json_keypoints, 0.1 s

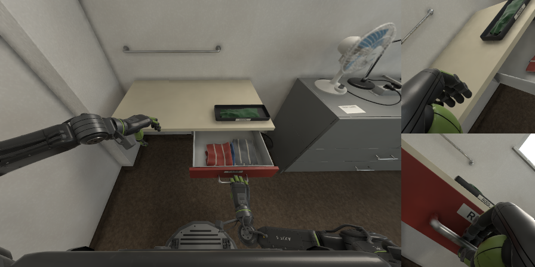R 351 -153 690, 71 0 -71, 71 1 71, 0, tips 16 43 123, 21 58 124, 4 59 124, -12 61 121, -27 58 109. L 455 201 926, 19 -11 -98, -85 48 -22, 62, tips 15 -8 124, 21 -85 126, 4 -85 125, -13 -86 121, -28 -88 110. Base. Head 0 49. Camera 100 1 1345, 66 0 -75, 0 -100 0
{"right": {"points": [266.7, -153.2, 775.3, 344.1, -153.5, 683.1, 358.5, -153.3, 697.4], "thumb": [15.8, 42.7, 123.1], "index": [20.5, 57.6, 124.5], "middle": [4.5, 58.6, 124.4], "ring": [-12.1, 61.4, 121.4], "little": [-27.5, 58.4, 108.8]}, "left": {"points": [431.5, 213.3, 1042.7, 419.7, 220.4, 916.6, 489.7, 180.9, 934.7], "thumb": [15.1, -7.8, 124.3], "index": [21.0, -85.1, 125.6], "middle": [3.8, -85.3, 125.4], "ring": [-12.7, -85.9, 121.4], "little": [-27.8, -88.1, 109.5]}, "base": [0.0, 0.0, 0.000], "head": [-0.002, 0.850]}

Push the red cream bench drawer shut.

{"right": {"points": [273.9, -154.3, 777.4, 351.8, -153.9, 685.5, 365.9, -154.0, 699.7], "thumb": [19.4, 72.3, 107.3], "index": [19.6, 41.9, 118.4], "middle": [4.0, 51.5, 120.8], "ring": [-11.7, 57.2, 120.1], "little": [-26.8, 56.0, 108.4]}, "left": {"points": [430.7, 213.2, 1043.0, 419.2, 220.3, 916.9, 488.9, 180.9, 935.0], "thumb": [15.3, -7.7, 124.3], "index": [20.9, -85.1, 125.5], "middle": [3.8, -85.5, 125.4], "ring": [-12.6, -85.6, 121.2], "little": [-27.6, -87.3, 109.5]}, "base": [0.0, -0.1, 0.000]}
